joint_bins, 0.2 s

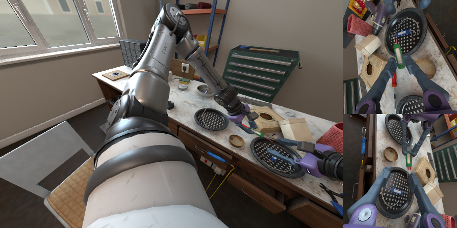R joints 50 -8 -46 73 -119 67 -67, 518 202 128, 7 81 -58, 85 25 46, 43. L joints -41 126 8 114 57 1 -171, 521 318 108, 59 -43 -69, -80 -40 -44, 16. Torso joints 176. Camera 65 81 495, 22 73 -64, 96 -29 0

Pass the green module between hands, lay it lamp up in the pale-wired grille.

134 123 129 107 133 125 113 102 119 137 139 128 75 130 170 1 127
